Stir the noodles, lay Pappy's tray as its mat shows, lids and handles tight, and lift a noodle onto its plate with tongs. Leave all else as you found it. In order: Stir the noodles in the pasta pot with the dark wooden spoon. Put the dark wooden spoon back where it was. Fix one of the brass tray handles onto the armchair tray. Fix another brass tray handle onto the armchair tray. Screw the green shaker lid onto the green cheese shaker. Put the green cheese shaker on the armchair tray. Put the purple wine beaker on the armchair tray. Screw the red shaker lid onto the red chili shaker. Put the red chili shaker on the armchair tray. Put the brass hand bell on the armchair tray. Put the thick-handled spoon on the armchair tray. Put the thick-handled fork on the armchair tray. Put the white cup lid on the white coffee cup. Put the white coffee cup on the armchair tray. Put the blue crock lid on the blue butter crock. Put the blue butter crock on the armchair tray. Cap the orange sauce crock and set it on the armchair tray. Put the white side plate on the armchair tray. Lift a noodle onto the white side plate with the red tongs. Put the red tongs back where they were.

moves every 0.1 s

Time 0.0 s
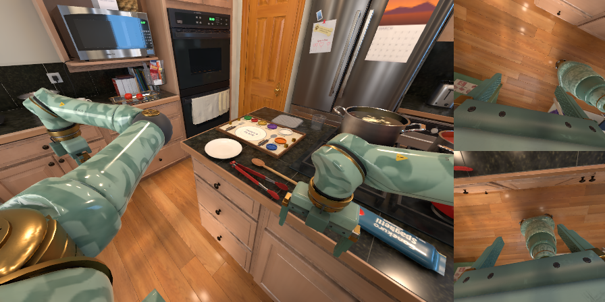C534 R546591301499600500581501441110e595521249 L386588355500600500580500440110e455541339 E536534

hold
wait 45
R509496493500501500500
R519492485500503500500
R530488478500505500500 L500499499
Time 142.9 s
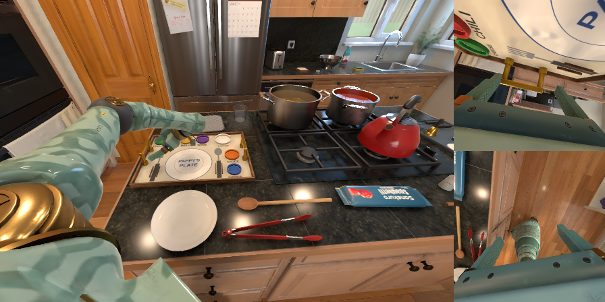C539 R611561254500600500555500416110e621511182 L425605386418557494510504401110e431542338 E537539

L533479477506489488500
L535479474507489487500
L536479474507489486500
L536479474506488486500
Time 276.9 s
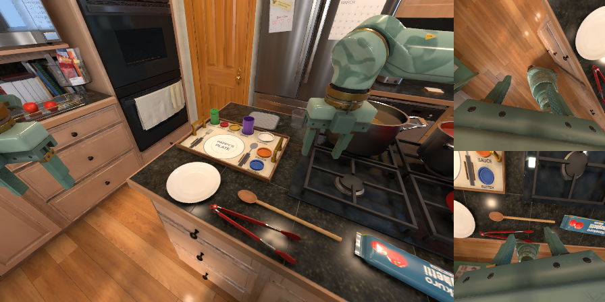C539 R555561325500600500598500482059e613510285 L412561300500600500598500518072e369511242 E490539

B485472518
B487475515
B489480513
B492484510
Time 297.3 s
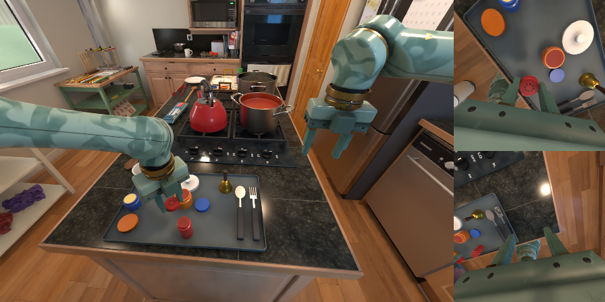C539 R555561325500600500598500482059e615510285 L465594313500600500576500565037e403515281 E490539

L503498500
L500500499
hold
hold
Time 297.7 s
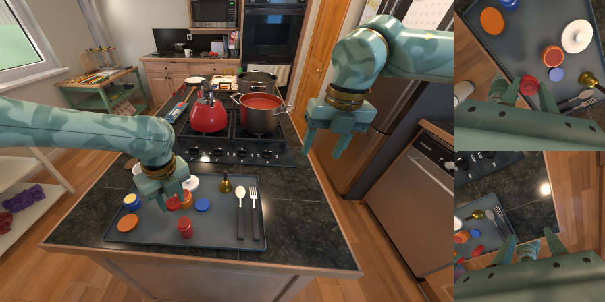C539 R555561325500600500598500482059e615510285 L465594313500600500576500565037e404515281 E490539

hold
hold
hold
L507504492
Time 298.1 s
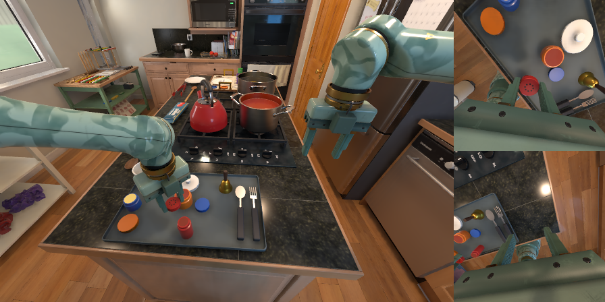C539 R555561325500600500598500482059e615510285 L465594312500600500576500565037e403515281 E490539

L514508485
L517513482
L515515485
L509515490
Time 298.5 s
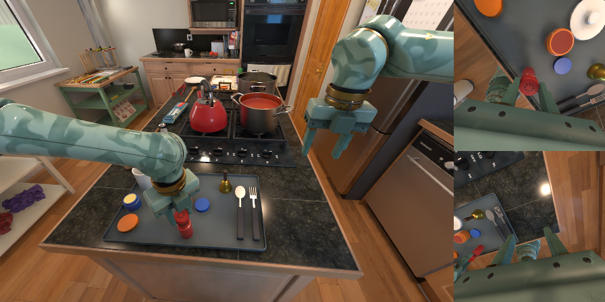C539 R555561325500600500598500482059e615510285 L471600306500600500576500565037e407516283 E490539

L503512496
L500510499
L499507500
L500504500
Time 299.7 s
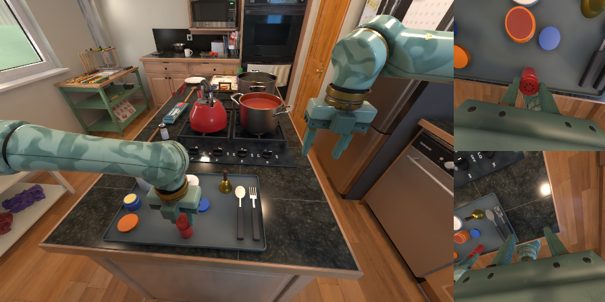C539 R555561325500600500598500482059e615510285 L472604306501600500597499478037e405525285 E490539

L499503500499553501500
L499503500499553500500
L498503500500553500500
L499503500500553500500
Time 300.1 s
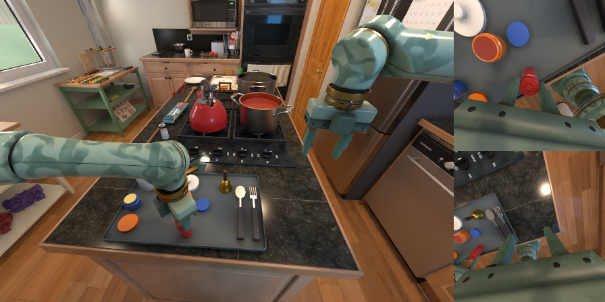C539 R555561325500600500598500482059e615510285 L472604306500600500555500417037e403531285 E490539

L499503500500553500500
L500503500499553500500
L500503499499553500500
L500503499499553500500
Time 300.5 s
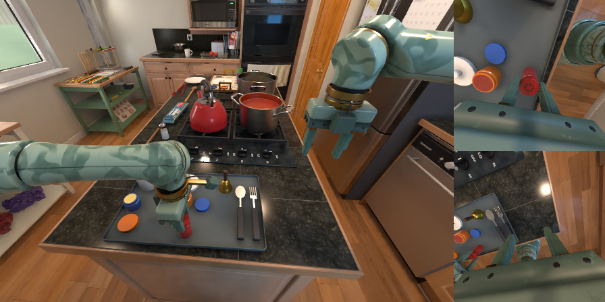C539 R555561325500600500598500482059e615510285 L471604306500600500484500401037e403537284 E490539

L500503499500553500500e498520498
L500503499499553500500
L500503499499553500500
L500503499499553500500
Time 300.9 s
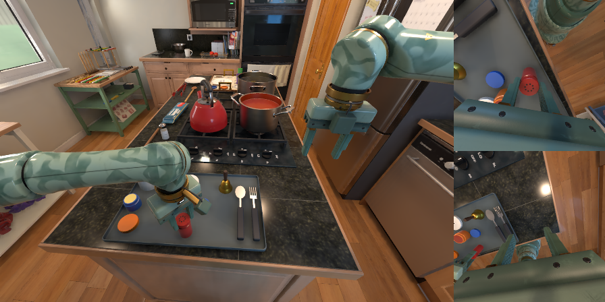C539 R555561325500600500598500482059e615510285 L472604306500600501421500439037e402544284 E490539

L500503499499553499500
L500503499499553499500
L500503499499553500500
L500503499499553500500e503519498
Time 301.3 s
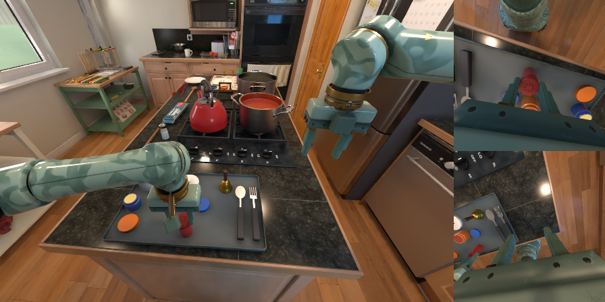C539 R555561325500600500598500482059e615510285 L472604306500600501400500501037e402549283 E490539

L500503499499553500500
L500503498499553500500
L500503498499553500500
L500503498499550500500
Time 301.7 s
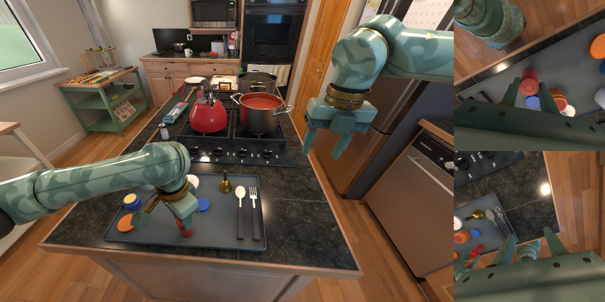C539 R555561325500600500598500482059e615510285 L472604306500600501428500569037e403556282 E490539

L500503499499532500500
L500503499499513500500
hold
hold
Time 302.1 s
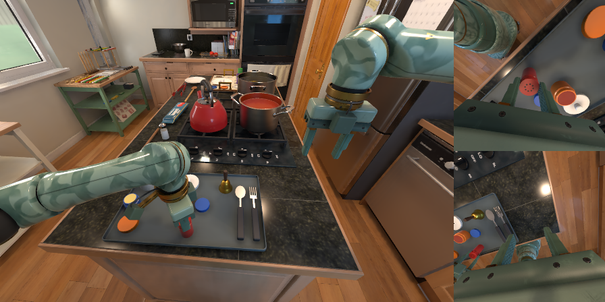C539 R555561325500600500598500482059e615510285 L472604306501600501450500587037e403558281 E490539

L500501498
L500493498
L499484500
L499475505500496500500
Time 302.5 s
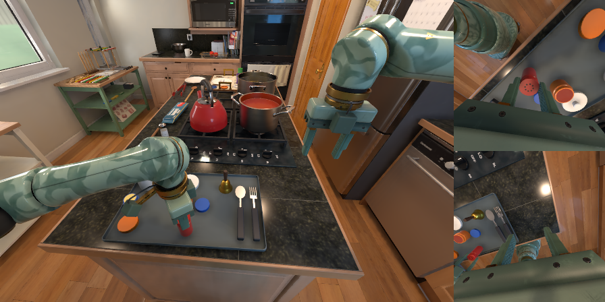C539 R555561325500600500598500482059e615510284 L471600306500600500450500587037e403555282 E490539

L498472510500491500500
L497467516500487500500e502474506
L496464520500483500500e504471506
L496462522500482500500
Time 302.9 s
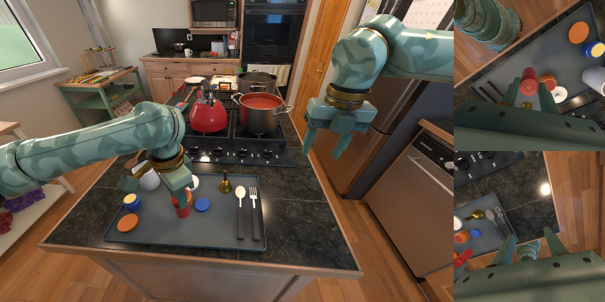C539 R555561325500600500598500482059e615510284 L470586313500600500433500574037e403544284 E490539

L496462522500482500500
L495462522501482500500
R499500500500499500509 L495462522501481500500
R493499501503497502500 L495462522500482500500
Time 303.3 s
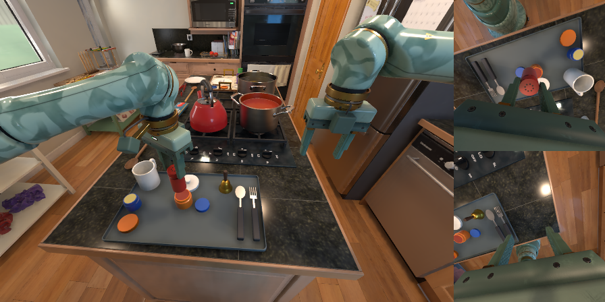C539 R555561326500600500599500483068e615510285 L468570322500600500416501554037e406530285 E490539

R486498502506494504500 L495462522500482500500
R479498503509490506500 L495461522501482500500
R474498504512488507500 L496462521501482500500
R472497504513487508500 L496465520501483500500
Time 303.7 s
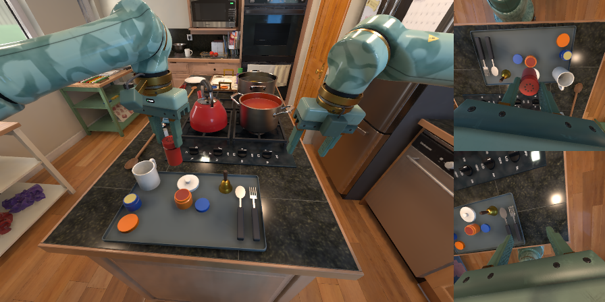C539 R546560327491599514600510498068e615511285 L466555332501600499405501530037e411518285 E490539

R472496504513487508500 L496468518501484500500
R472497504512487508500 L497475514500488500500
R471497504513486508500 L498483509500489500500
R470497504513486508500 L499492504500476501500
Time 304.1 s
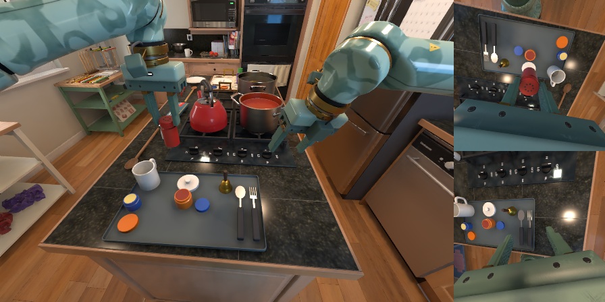C539 R535559329478594526597518517068e614513287 L465546337501600499401501514037e417510285 E490539

R471496504513487508500 L499497501501459501500
R471495503512487509500 L500499499501451500500
R471495503512486509500 L500499499500449500500
R471495503513486508500 L500499499500449500500
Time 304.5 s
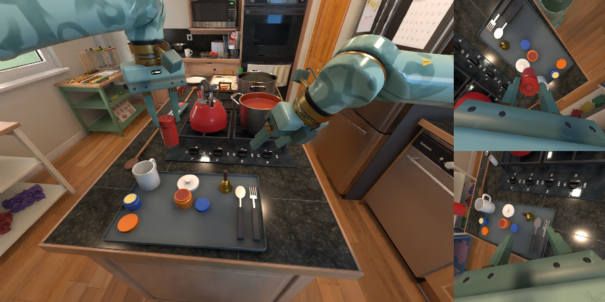C539 R522557331459583537588524542068e613516289 L465545337500600500418500443037e418504283 E490539

R471496503513487508500 L500499500500448500500
R471496502513487508500 L500499499500449500500
R471496502513486508500e496505506 L500499499500449500500e503491496
R471495502513486508500 L500499499500449500500e501496498
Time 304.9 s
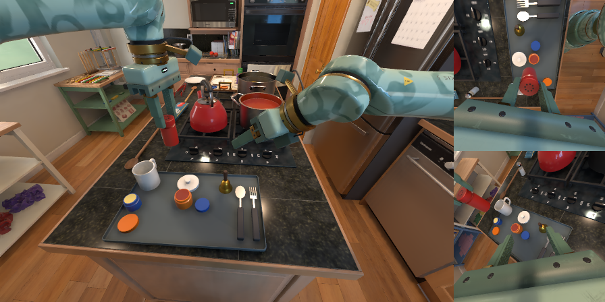C539 R509556332443570542575523562068e611519292 L465546337500600500478500403037e419498280 E490539

R471495502513487508500 L499499500500449500500e500500500
R471495502513487508500 L500499500500449500500e500502501
R471495501513486508500 L500499500500448500500e500501501
R472495500512486508500 L500500499500449500500e501498500
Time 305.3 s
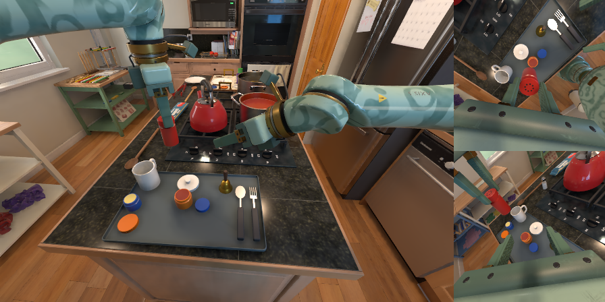C539 R497554332428555541558518579068e609522295 L465545337500600500550500413037e419499280 E490539

R472495500512487508500 L500500499500449500500e501499500
R472495501513487508500 L500499499500449500500e501499500
R473495501513487508500 L500499500500448500500e500501500
R474495500512487508500 L500499499500448500500e500500500
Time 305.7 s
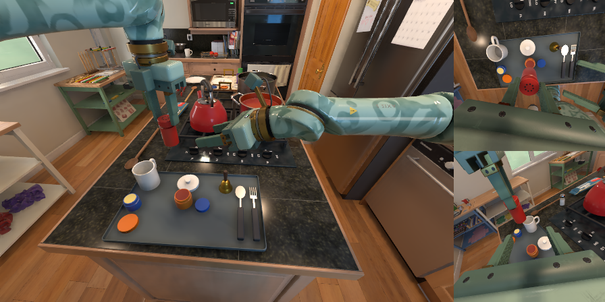C539 R486551333415540535541508591068e604527300 L465545337500600500595500470037e420498280 E490539

R476496499511488507500 L500499499500449500500e500501501
R482496499509491506500 L500498499500449500500e500499500
R488497499506494504500 L500499499500448500500e501499500
R494499500 L500500499500448500500e500500500
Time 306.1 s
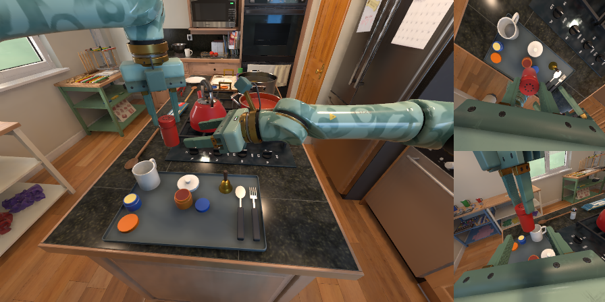C539 R479550333409530528529500596068e600530303 L465545337500600500590500543037e420498280 E490539

R498500500 L500499499500448500500e499501500
L500499499500449500500
L500499499500452500500
L501499499500469500500
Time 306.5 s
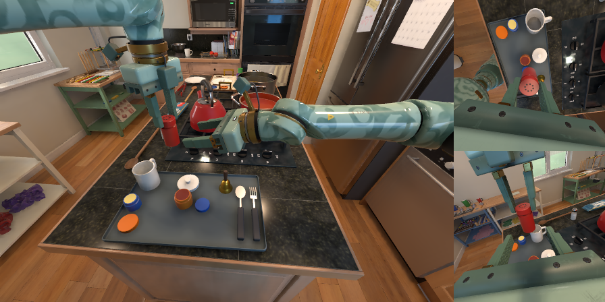C539 R478550333409530528529500596068e599531303 L465545337500600500542500591037e421496279 E490539

hold
L500499500500498500500
hold
hold
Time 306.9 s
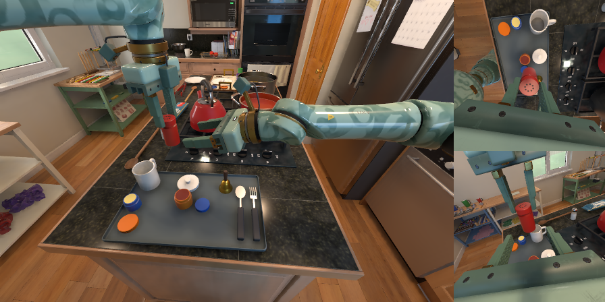C539 R478550333409530528529500596068e600531303 L465545337500600500538500593037e422495279 E490539

hold
hold
R491502501
R481505503
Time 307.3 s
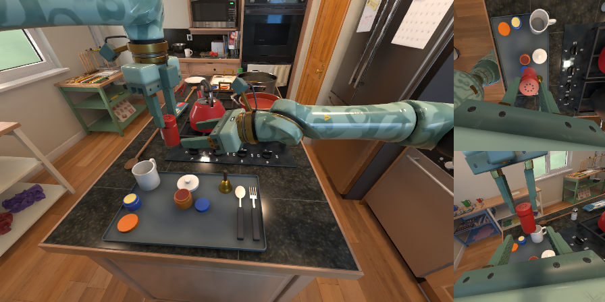C539 R476551333409530528529500596068e598531304 L465545337500600500538500593037e421495279 E490539

R474507505
R472508506
R473508506
R476508506
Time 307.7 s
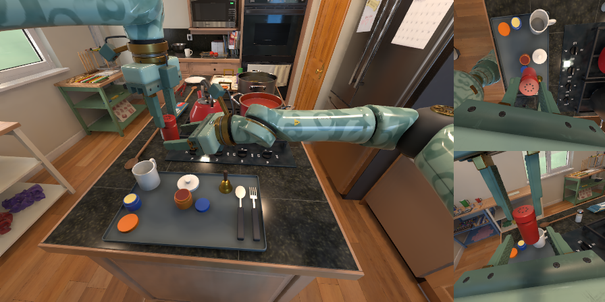C539 R466554336409530528529500596068e588535309 L465545337500600500538500593037e422495279 E490539

R481506505
R486504504
R493502502
R498500500
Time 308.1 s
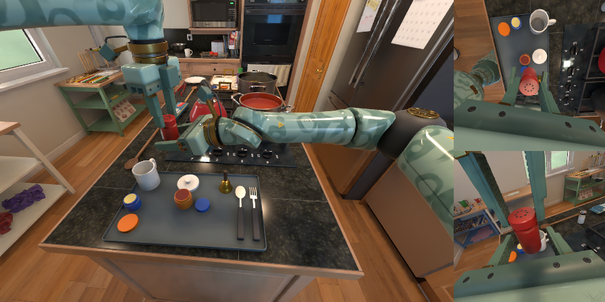C539 R460556338409530528529500596068e582537311 L465545337500600500538500593037e422495279 E490539

R500499499
R500499499501500500460
R500500499501500500460
R500500499500500500460
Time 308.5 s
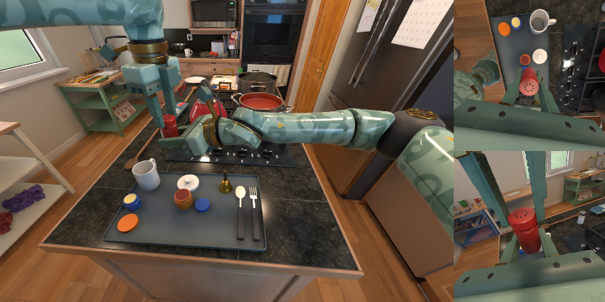C539 R460556338409530528530500596037e581538311 L465545337500600499538501593037e422495279 E490539

R500499499500500500462
hold
hold
hold
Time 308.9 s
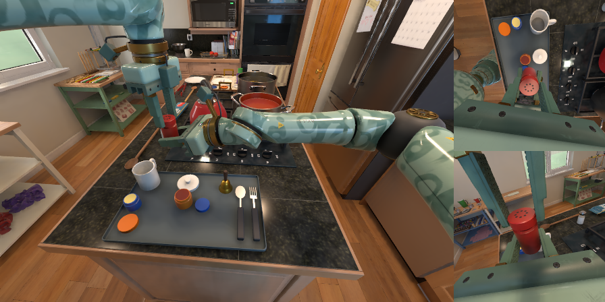C539 R460556338409530528530500596037e581538311 L465545337500600499538501593037e422495279 E490539

hold
L500501500
L500502500501503500500
L500502500501522500500
